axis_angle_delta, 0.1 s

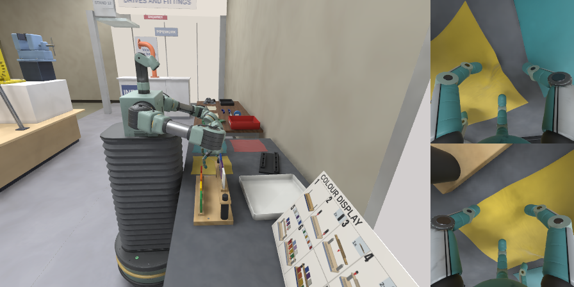R 413 -90 30, 0 0 -100, -46 89 0, 88, tips 0 -52 147, 45 26 147, -45 26 147. L 400 102 29, 0 0 -100, 4 100 0, 80, tips 0 48 147, 42 -24 147, -42 -24 146. Base. Camera 314 -1198 617, 8 93 -37, 100 -8 1

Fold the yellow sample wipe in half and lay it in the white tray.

right position: 0.0 0.0 -0.6; thumb: 0.0 0.0 0.0; index: 0.0 0.0 0.0; middle: 0.0 0.0 0.0
left position: 0.0 0.0 -0.6; gripper: 8.0; thumb: 0.0 0.1 0.0; index: 0.0 -0.1 0.0; middle: 0.0 0.0 0.0
base: 0.0 0.0 0.0
